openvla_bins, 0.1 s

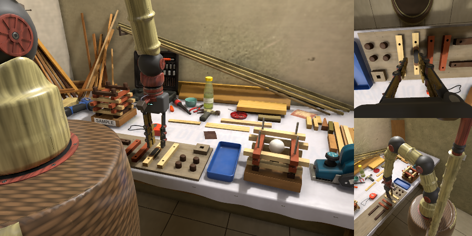R -72 83 903, 3 92 40, -93 -12 34, 33. Base. Camera 503, -3 -92 -40

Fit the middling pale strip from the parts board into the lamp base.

138 131 127 128 129 128 64 128 128 128
